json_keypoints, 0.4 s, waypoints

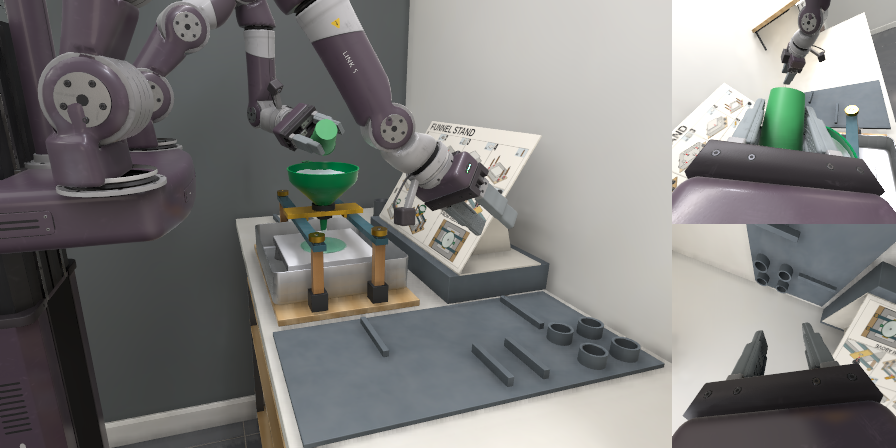R 594 -257 214, 76 -9 -65, -26 86 -43, 50. L 416 58 315, 46 -87 -18, -74 -27 -61, 52. Base. Camera 192 -804 406, 26 92 -30, 96 -27 -1
{"right": {"points": [503.0, -246.1, 291.3, 603.2, -287.6, 229.1, 584.6, -226.9, 198.5]}, "left": {"points": [360.4, 162.3, 336.5, 389.3, 48.3, 293.0, 443.1, 68.1, 337.4]}, "base": [0.0, 0.0, 0.000]}

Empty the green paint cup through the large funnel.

{"right": {"points": [502.8, -245.8, 291.5, 603.0, -287.3, 229.3, 584.4, -226.6, 198.7]}, "left": {"points": [357.3, 158.2, 335.8, 389.5, 48.8, 285.0, 434.4, 60.1, 336.4]}, "base": [0.0, -0.1, 0.000]}
